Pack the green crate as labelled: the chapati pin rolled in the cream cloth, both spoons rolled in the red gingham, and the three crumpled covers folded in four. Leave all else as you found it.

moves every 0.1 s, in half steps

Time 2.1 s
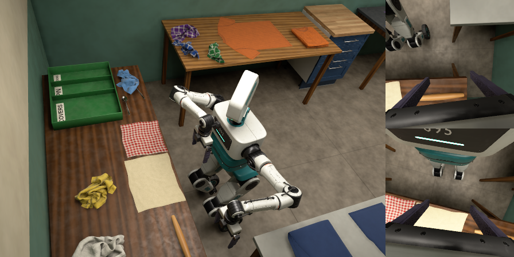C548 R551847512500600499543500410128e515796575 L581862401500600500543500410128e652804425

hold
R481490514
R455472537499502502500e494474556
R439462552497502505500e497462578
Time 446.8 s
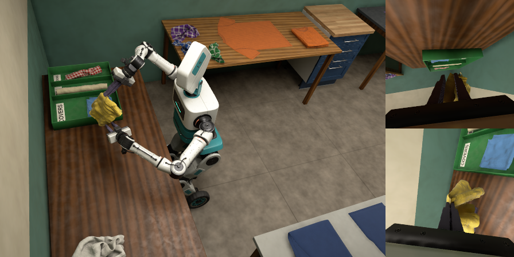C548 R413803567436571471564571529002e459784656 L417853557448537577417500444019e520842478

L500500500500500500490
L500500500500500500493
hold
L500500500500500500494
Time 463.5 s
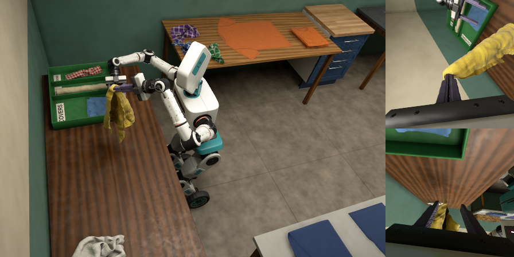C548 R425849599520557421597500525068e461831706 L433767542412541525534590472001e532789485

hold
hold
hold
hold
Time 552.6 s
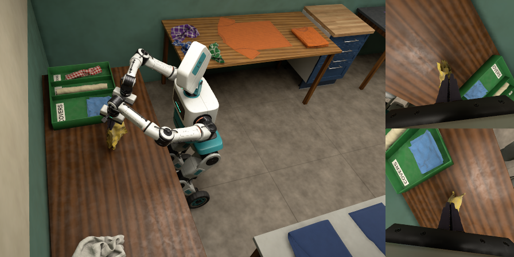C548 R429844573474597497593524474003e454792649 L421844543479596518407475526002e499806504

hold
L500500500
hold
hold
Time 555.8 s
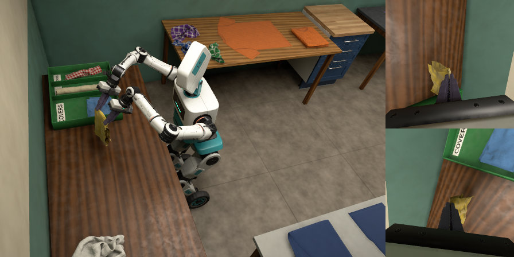C548 R399835569455581461569559542002e450800665 L415835542443580481431441458003e505797502

hold
L500500500
B500500499
B500500491
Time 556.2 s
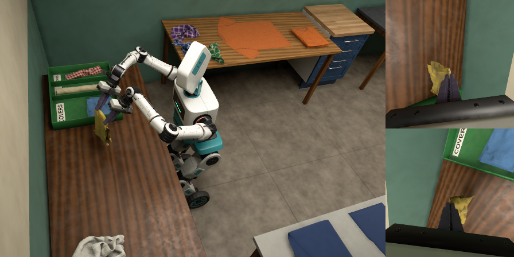C548 R399835570455581461569559542002e450800665 L415835543443580482431441458003e505797502

B500500477
L501500502 B500500461
R499500504 L499500504 B500500448
R499500504 B500500438
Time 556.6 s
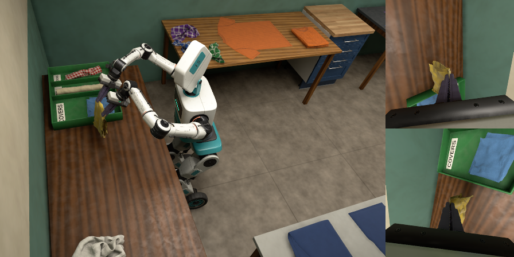C548 R396835590450581468574559532002e458800676 L408835562441580489426441467002e494797508

B500500434
L500498500 B500500434
R500500500 B500500438
B500500447
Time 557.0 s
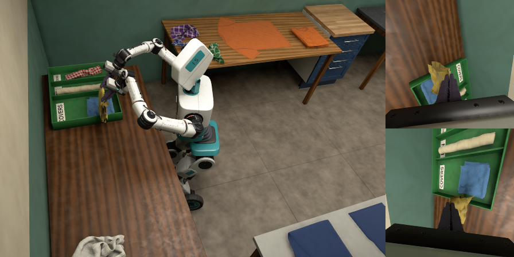C548 R396835622445580478579559517002e474800694 L403835591440580501421441483002e476797523

B500500459
B500500474
R499500498 L501500496 B500500489
R499500496 L500500494
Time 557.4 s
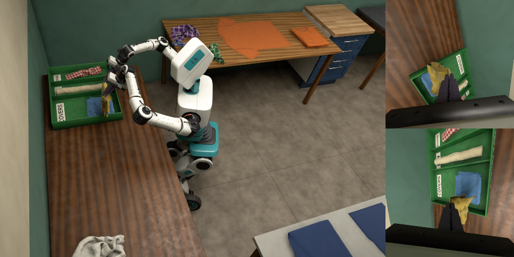C548 R398835633444580481580559512002e483800700 L402835601440580505420441488002e469797530

hold
hold
hold
R500500500
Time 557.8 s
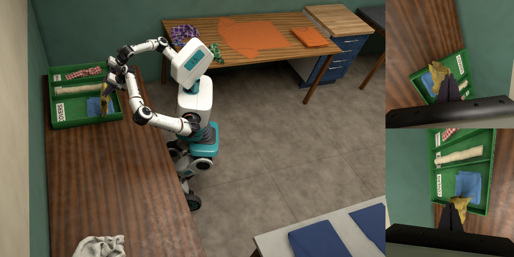C548 R398835632444581482580559512002e482800700 L402835601440580505420441488002e469797529

hold
hold
hold
hold
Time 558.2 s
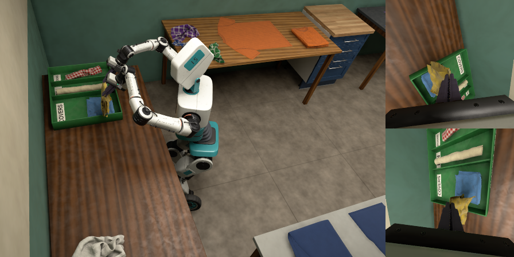C548 R398835632444581482580559512002e482800700 L402835601440580505420441488002e469797529

hold
hold
hold
hold
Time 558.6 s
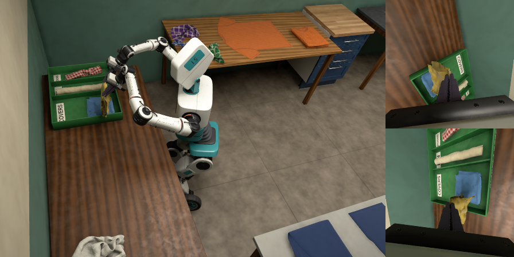C548 R398835632444581482580559512002e482800700 L402835601440580505420441488002e469797529

hold
hold
hold
hold
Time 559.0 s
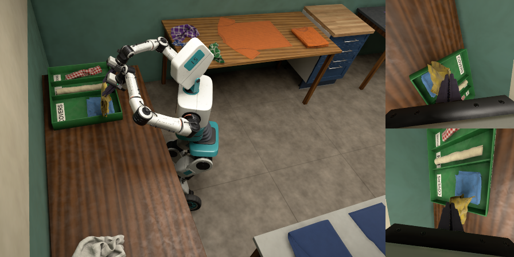C548 R398835632444581482580559512002e482800700 L402835601440580505420441488002e469797529

hold
hold
R496500501 L496500501
R471502509499496504500 L475504508499496504500
R446506514501492510500 L455506516499492509500
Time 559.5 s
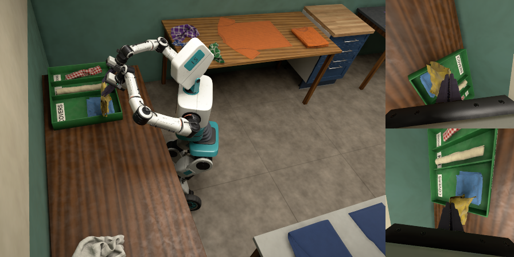C548 R395835632443580481579560513002e482801700 L400835601439579504421440487002e469798531

R432508519502492512500 L446508521499490511500
R432506517500492513500 L443506519500492513500
R436504515500492513500 L443506518500492513500
R436506515500492513500e488516489 L443506519500492513500
